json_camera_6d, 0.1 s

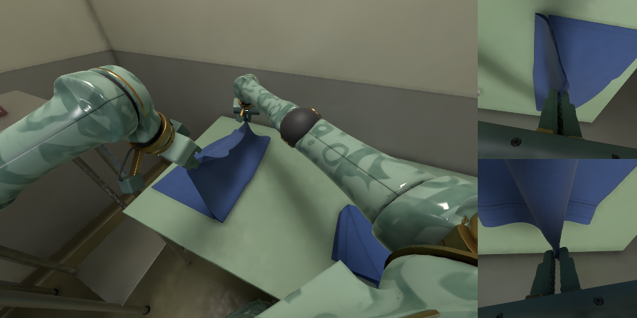R 40 -191 760, 7 30 95, -99 -8 10, 8. L -111 8 384, 22 36 91, -86 -37 35, 3. Base. Head -25 45. Camera 1309, 0 -71 -71
{"right": {"position": [0.040, -0.191, 0.760], "rotation": [-0.109, 0.951, -0.290, -0.992, -0.085, 0.095], "gripper": 0.008}, "left": {"position": [-0.111, 0.008, 0.384], "rotation": [-0.460, 0.859, -0.226, -0.860, -0.367, 0.354], "gripper": 0.003}, "base": [0.000, 0.000, 0.000], "head": [-0.435, 0.784]}

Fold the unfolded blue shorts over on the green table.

{"right": {"position": [0.034, -0.189, 0.766], "rotation": [-0.137, 0.955, -0.264, -0.988, -0.112, 0.109], "gripper": 0.008}, "left": {"position": [-0.140, 0.010, 0.405], "rotation": [-0.460, 0.847, -0.267, -0.869, -0.367, 0.332], "gripper": 0.001}, "base": [0.000, 0.000, 0.000], "head": [-0.435, 0.784]}
